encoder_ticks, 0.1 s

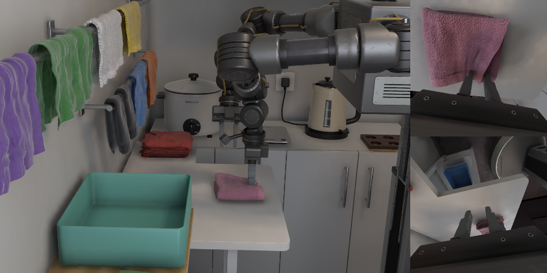R joints 86 46 -113 113 -44 -2 62, 449 -204 78, 0 43 -90, -100 0 0, 31. L joints 86 -4 -120 103 -57 -11 12, 382 -10 30, 0 -7 -100, -6 -100 7, 24. Torso joints 842. Base. Camera 497 1540 645, 2 -95 -30, -100 -2 1
3024,2575,757,3336,1551,2030,2751,31,3032,2001,680,3225,1397,1923,2185,24,842,0,0,2048

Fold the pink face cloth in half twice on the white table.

3026,2576,758,3338,1549,2031,2753,31,3036,2019,674,3246,1421,1910,2179,19,840,0,0,2048
